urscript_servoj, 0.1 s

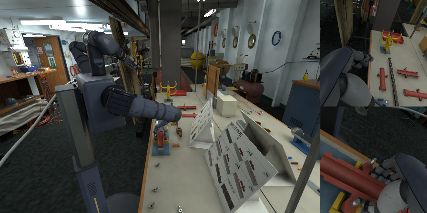R joints 65 1 -96 52 110 -80 -97, 437 43 43, -7 -11 -99, -83 56 0, 38, tips 15 19 124, 21 73 125, 4 73 126, -13 74 121, -28 88 110. L joints 17 133 28 141 -89 77 -27, 402 285 572, 72 -20 -66, -28 -96 -1, 96, tips 15 12 123, 21 -106 124, 4 -106 125, -13 -107 122, -28 -104 102. Torso joints 789. Base. Camera -118 -835 708, 50 78 -37, 84 -55 -3
servoj([1.1264, 0.0137, -1.6719, 0.9136, 1.9189, -1.4025, -1.6975]) # right
rq_move(153) # right
set_thumb([0.015, 0.019, 0.124]) # right
set_index([0.021, 0.073, 0.125]) # right
set_middle([0.004, 0.073, 0.126]) # right
set_ring([-0.013, 0.074, 0.121]) # right
set_little([-0.028, 0.088, 0.110]) # right
servoj([0.2914, 2.3128, 0.4812, 2.4635, -1.5548, 1.3526, -0.4645]) # left
rq_move(0) # left
set_thumb([0.015, 0.012, 0.123]) # left
set_index([0.021, -0.106, 0.124]) # left
set_middle([0.004, -0.106, 0.125]) # left
set_ring([-0.013, -0.107, 0.122]) # left
set_little([-0.028, -0.104, 0.102]) # left
set_torso([0.789])
set_base([0.000, 0.000, 0.0000])

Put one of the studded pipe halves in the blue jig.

servoj([1.1320, 0.0184, -1.6709, 0.9276, 1.9162, -1.4028, -1.6859]) # right
rq_move(192) # right
set_thumb([0.016, 0.049, 0.115]) # right
set_index([0.020, 0.057, 0.121]) # right
set_middle([0.004, 0.064, 0.123]) # right
set_ring([-0.012, 0.071, 0.121]) # right
set_little([-0.028, 0.089, 0.110]) # right
set_base([0.000, 0.000, 0.0001])
